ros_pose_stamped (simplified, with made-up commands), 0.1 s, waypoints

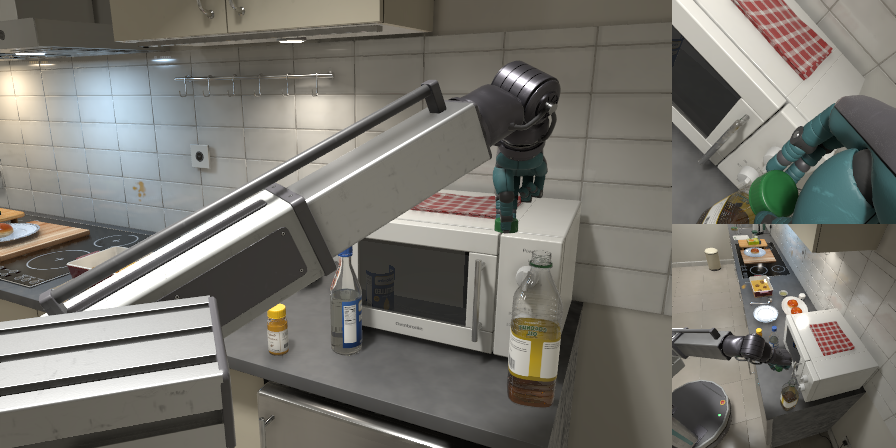R 243 -688 337, -1 -1 -100, 82 -57 0, 28, tips 15 23 122, 24 65 123, 7 67 123, -8 29 64, -17 31 56. Camera -474 -201 565, 93 -26 -27, -28 -96 -2
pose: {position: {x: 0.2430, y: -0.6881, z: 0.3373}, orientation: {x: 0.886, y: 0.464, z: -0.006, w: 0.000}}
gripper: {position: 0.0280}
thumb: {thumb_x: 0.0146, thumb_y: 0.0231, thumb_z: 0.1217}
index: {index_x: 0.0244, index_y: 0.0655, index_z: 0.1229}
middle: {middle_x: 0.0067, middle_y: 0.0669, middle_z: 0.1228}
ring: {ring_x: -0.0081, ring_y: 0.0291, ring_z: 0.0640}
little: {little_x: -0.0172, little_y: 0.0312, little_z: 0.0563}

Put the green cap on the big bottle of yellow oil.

pose: {position: {x: 0.2424, y: -0.7194, z: 0.3417}, orientation: {x: 0.858, y: 0.513, z: -0.004, w: 0.001}}
gripper: {position: 0.0132}
thumb: {thumb_x: 0.0181, thumb_y: 0.0502, thumb_z: 0.1118}
index: {index_x: 0.0215, index_y: 0.0504, index_z: 0.1190}
middle: {middle_x: 0.0059, middle_y: 0.0522, middle_z: 0.1169}
ring: {ring_x: -0.0084, ring_y: 0.0294, ring_z: 0.0623}
little: {little_x: -0.0162, little_y: 0.0310, little_z: 0.0575}
